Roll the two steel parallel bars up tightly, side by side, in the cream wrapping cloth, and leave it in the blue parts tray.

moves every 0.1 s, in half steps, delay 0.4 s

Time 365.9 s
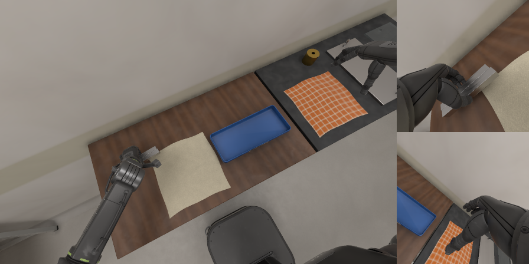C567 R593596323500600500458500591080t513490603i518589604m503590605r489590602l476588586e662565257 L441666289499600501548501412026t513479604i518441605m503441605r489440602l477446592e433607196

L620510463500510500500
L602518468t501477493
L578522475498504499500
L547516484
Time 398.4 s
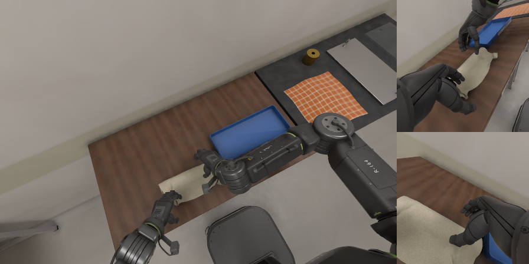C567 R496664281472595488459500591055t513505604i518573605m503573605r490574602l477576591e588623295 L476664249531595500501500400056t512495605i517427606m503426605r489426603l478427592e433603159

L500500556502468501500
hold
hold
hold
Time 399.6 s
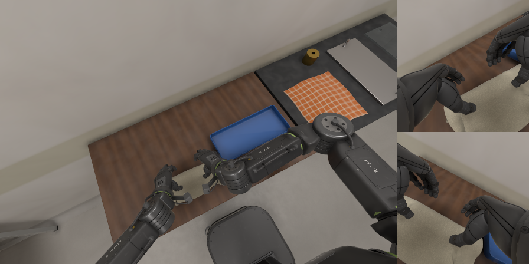C567 R496665281472595488459500591055t513505604i518573605m503573605r490574602l477576591e588623295 L474664271528595513541500409056t512495605i517427606m503426605r489426603l478427592e431605183

R504520502
L502508496
hold
Rt500503500i500496500m500497500r500498500l500497500 L503500499t500498500i500502500m500503500r500502500l499500500
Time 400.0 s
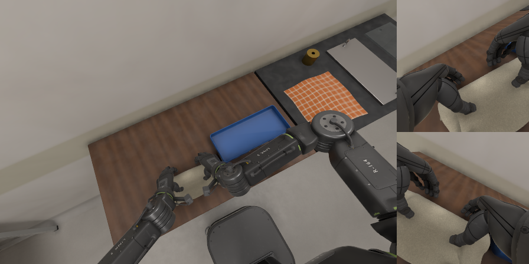C567 R496672280471595487460500591055t513505604i518573605m503573605r490574602l477576591e587620295 L474672271529595512540500408056t512495605i517427606m503426605r489426603l478427592e431608184

Rt500505500i500494500m500495500r500495500l500495500 Lt500496500i500504500m500505500r500504500l499503500
Rt500505500i500494500m500495500l500495500 Lt500496500m500505500l499502499
Rt500505500i500495500m500495500r500495500l500495500 Lt500496500i500504500m500505500r500505500l500500499
Rt500505500i500495500m500495500r500495500l500495500 Lt500496500i500504500m500505500r500505500
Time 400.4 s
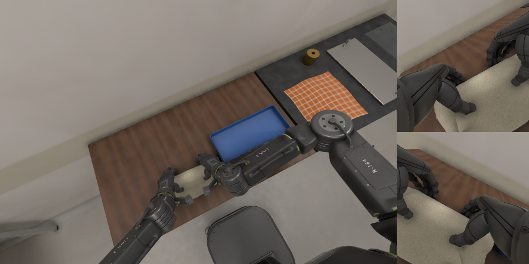C567 R496675281471595488460500591055t513505604i518573605m503573605r490574602l477576591e587620295 L474674271528595512540500408056t512495605i517427606m503426605r489426602l478427592e431609184

Ri500495500m500495500r500495500l500495500 Lt500496500i500505500m500505500r500505500l500502499
Rt500504500i500495500m500495500r500495500l500495500 Lt500496500i500505500m500505500r500505500l500504500
Rt500504500i500496500m500495500r500495500l500495500 Lt500496500i500505500m500505500r500505500l500504500
Rt500504500i500496500m500495500r500495500l500495500 Lt500496500i500506500m500505500r500505500l500505500
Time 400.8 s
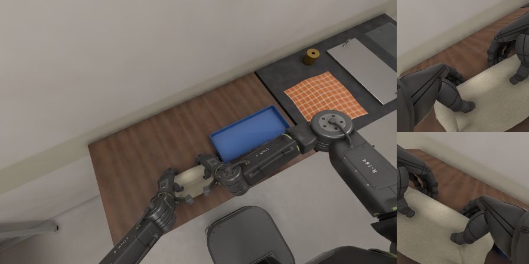C567 R496675281472595488460500591044t513510604i518567605m503568605r490570602l477569592e587620295 L474675271528595512540500408047t512491605i517431606m503432605r489428602l477430592e431609184

Rt500504500i500495500m500495500r500495500l500495500 Lt500496500i500506500m500506500r500505500
Rt500504500m500494500r500495500l500495500 Lt500496500i500506500m500506500r500505500l500504500
Rt500505500i500495500m500494500r500495500l500495500 Lt500495500i500506500m500506500r500505500l500505500
Rt500503500i500494500m500493499r500494500l500495500 Li500507500m500507499r500505500l500505500
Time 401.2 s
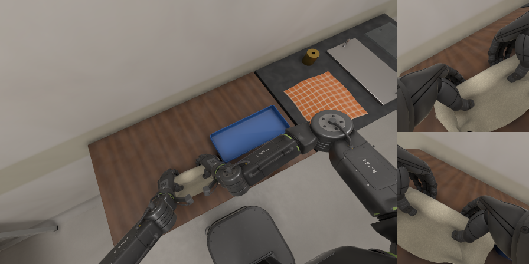C567 R496675281472595488460500591034t513515604i518561605m503562605r490564602l477563592e587620295 L474675271528595512540500408037t513486605i517437606m503437606r490433602l477433592e431609184

Rt500502500i500494500m500492499r500494500l500495500 Lt500498499i500508499m500508498r500505500l500505500
Ri500493499m500492498r500494499l500495500 Li500510499m500508499r500506500l500505500
R502500496i500492499m500492498r500493499l500495500 Lt501488498i500509498m500505498r500508500l500507500
Rt500505499i500492499m500492498r500493499l500495500 Lt502469492i500515494m500508496r500509500l500507500
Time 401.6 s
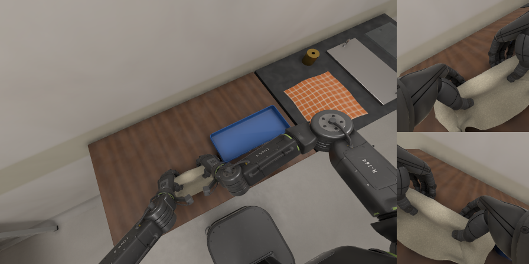C567 R496674281472595488460500591031t513515605i518559606m503559606r490559603l477557592e587620295 L474674271528595512540500408032t512485605i517442606m503440607r490439602l477439592e431609184

Rl500495500 Lt505455483i499523490m501511495
Rt500505499i500498499m501493499r500493499l500494500 Lt506451478i499525488m501512494r500508497
Rm501493499r500493499l501494500 Lr501510496
Rt500513499i499493498m501496498r500493499l501499500 Lt506451478m500512495l500502500
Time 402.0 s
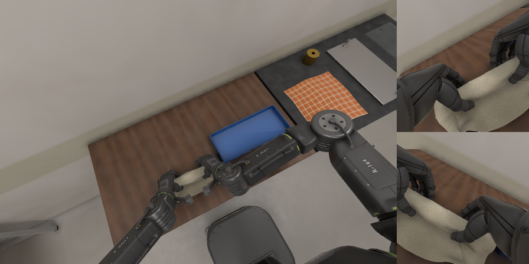C567 R496674281472595487459500591031t513511605i518554606m503554606r490554603l477551592e587620295 L474674271528595512540500408031t512489605i518446607m503444607r490445603l477445592e431609184

Rt502530494i499485495m500492496r501495498 Lt507450477i500527488m500514495r501509497l500504500
Rt504545484i498478490m501488493r501492497
Rt505549480i498475488m501486493r501491496
Rt505549480i497474488r501492497 Lt507449476i500528487m500515494l501503499
